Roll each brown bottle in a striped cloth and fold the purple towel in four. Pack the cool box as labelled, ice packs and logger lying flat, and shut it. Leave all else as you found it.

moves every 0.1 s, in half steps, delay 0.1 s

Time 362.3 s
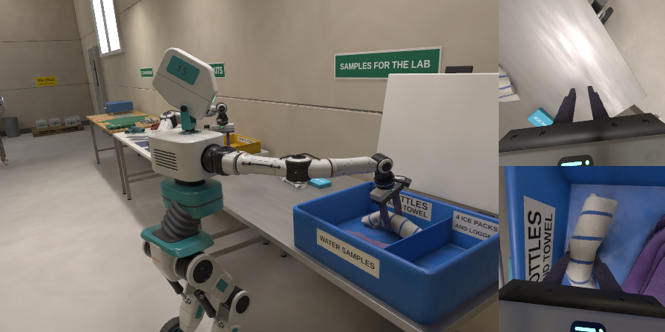C517 R631662564527595517420532449058e538594538 L458633761500600500400500497030e386576742

R511502507500502500500
R506500503
R504498502
R502498500500500500500
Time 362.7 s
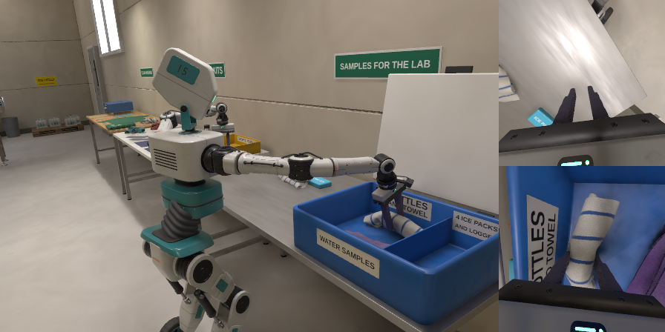C517 R633663565527595517419532450058e541594542 L458633761500600500400500497030e386576742

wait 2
R500496502
hold
R500500500
R500502500
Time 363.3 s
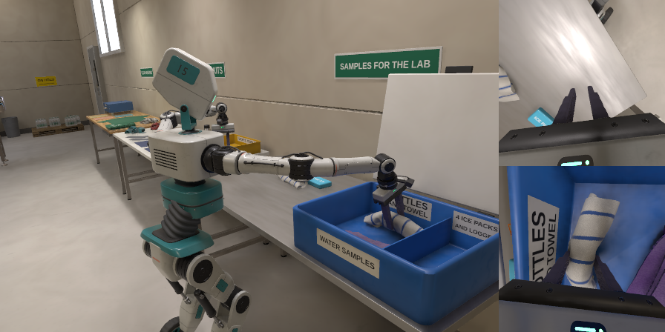C517 R633663566527595517419531450058e541594543 L458633761500600500400500497030e386576742

hold
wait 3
R500500500500500500513
hold
hold
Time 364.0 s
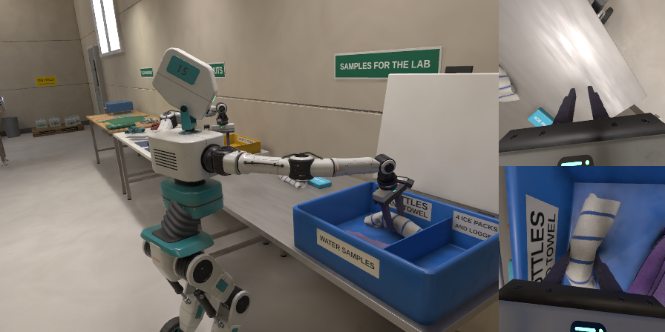C517 R633664565526595517419531450058e541595543 L458633761500600500400500497030e386576742

hold
hold
hold
hold
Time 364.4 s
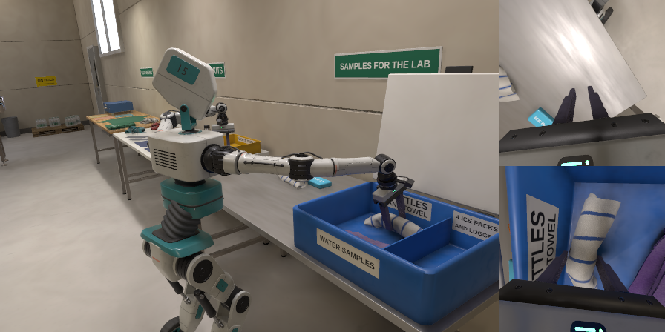C517 R633664565527595517419531450071e541595543 L458633761500600500400500497030e386576742

hold
R498490498
R494478497
R492464495
R487454493498498500500
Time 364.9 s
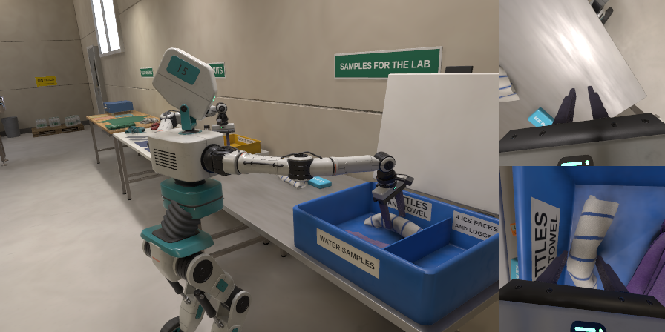C517 R633660565527595517419531450071e541594542 L458633761500600500400500497030e386576742

R486448495498496502500
R484444497500494502500
R480442502500492500500
R474438502500490500500
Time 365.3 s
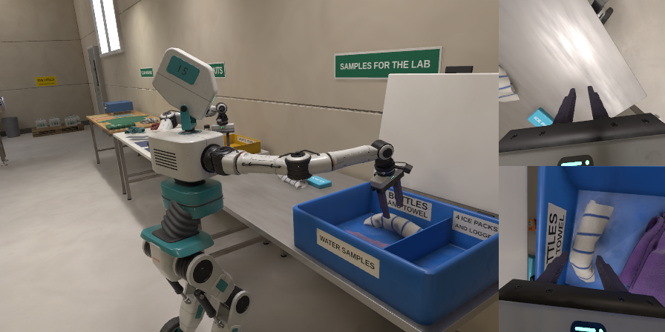C517 R629649564526595517421531447071e539592539 L458633761500600500400500497030e386576742

R472436506500486502500
R474438506498484502500
R478448506498486502500
R482460506498490502500
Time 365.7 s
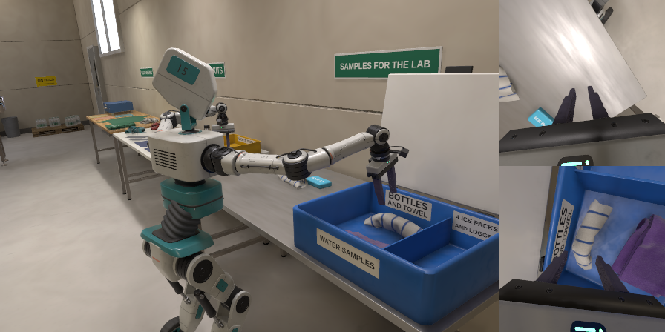C517 R624635565523595519427530439071e537590537 L458633761500600500400500497030e386576742

R488474503
R494486503500498500500
hold
hold
